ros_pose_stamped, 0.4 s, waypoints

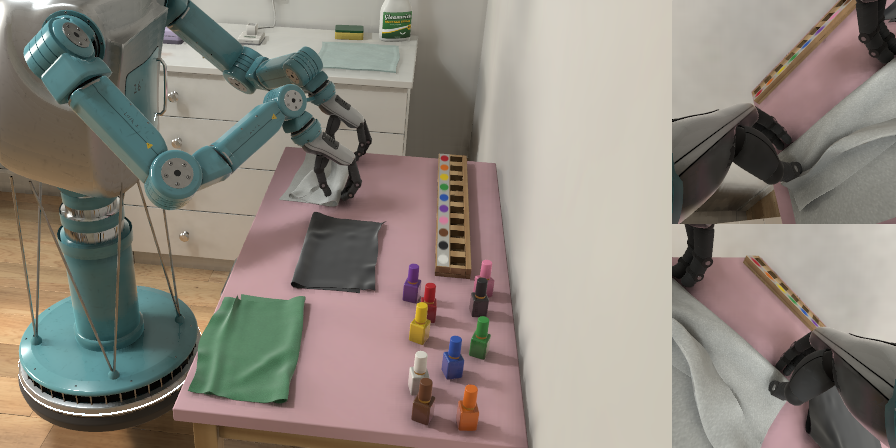R 587 -85 781, 0 0 -100, 100 1 0, 19, tips 16 31 123, 21 65 125, 4 67 125. L 586 106 781, 0 0 -100, -100 -2 0, 32, tips 15 -23 124, 21 -70 126, 4 -71 125. Base. Camera 761 -1538 1560, -10 86 -51, 99 13 3
right_pose: {position: {x: 0.5874, y: -0.0853, z: 0.7812}, orientation: {x: -0.704, y: -0.710, z: 0.001, w: 0.000}}
right_gripper: {position: 0.0194}
right_thumb: {thumb_x: 0.0155, thumb_y: 0.0312, thumb_z: 0.1232}
right_index: {index_x: 0.0209, index_y: 0.0645, index_z: 0.1246}
right_middle: {middle_x: 0.0043, middle_y: 0.0666, middle_z: 0.1246}
left_pose: {position: {x: 0.5865, y: 0.1060, z: 0.7808}, orientation: {x: -0.712, y: 0.702, z: 0.001, w: 0.000}}
left_gripper: {position: 0.0324}
left_thumb: {thumb_x: 0.0151, thumb_y: -0.0230, thumb_z: 0.1243}
left_index: {index_x: 0.0212, index_y: -0.0702, index_z: 0.1255}
left_middle: {middle_x: 0.0041, middle_y: -0.0707, middle_z: 0.1251}
base: {forward: 0.0000, left: 0.0000, turn_left: 0.000}

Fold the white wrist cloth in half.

right_pose: {position: {x: 0.5875, y: -0.0853, z: 0.7766}, orientation: {x: -0.704, y: -0.710, z: -0.003, w: -0.007}}
right_gripper: {position: 0.0264}
right_thumb: {thumb_x: 0.0148, thumb_y: 0.0261, thumb_z: 0.1246}
right_index: {index_x: 0.0207, index_y: 0.0674, index_z: 0.1257}
right_middle: {middle_x: 0.0043, middle_y: 0.0678, middle_z: 0.1251}
left_pose: {position: {x: 0.5865, y: 0.1059, z: 0.7767}, orientation: {x: -0.711, y: 0.704, z: 0.000, w: 0.001}}
left_thumb: {thumb_x: 0.0150, thumb_y: -0.0225, thumb_z: 0.1244}
left_index: {index_x: 0.0211, index_y: -0.0711, index_z: 0.1255}
left_middle: {middle_x: 0.0041, middle_y: -0.0706, middle_z: 0.1251}
base: {forward: 0.0000, left: -0.0007, turn_left: 0.000}
